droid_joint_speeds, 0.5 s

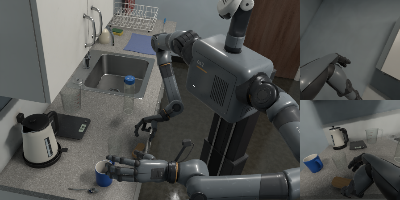R joints -22 68 -74 111 -68 -71 -163, 228 -255 87, 62 37 -70, 50 -86 -1, 58, tips 17 10 124, 27 84 125, 6 84 125, -13 40 67. L joints 35 80 -48 110 -110 -11 -106, 573 97 457, 27 -93 -27, -92 -17 -35, 96, tips 17 13 122, 29 -106 123, 6 -107 125, -18 -107 121. Torso joints 941. Camera 928 632 1162, -50 -62 -60, -81 58 8

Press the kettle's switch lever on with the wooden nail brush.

[0.08, -0.14, 0.01, -0.19, 0.02, 0.07, 0.02, 0.44, 0.000, 0.005, 0.000, 0.000, -0.005, 0.000, 0.000, -0.007, 0.000, 0.000, 0.000, 0.000, 0.00, 0.00, 0.00, 0.00, 0.00, 0.00, 0.00, 0.00, 0.000, 0.000, 0.000, 0.000, 0.000, 0.000, 0.000, 0.000, 0.000, 0.000, 0.000, 0.000, 0.000]
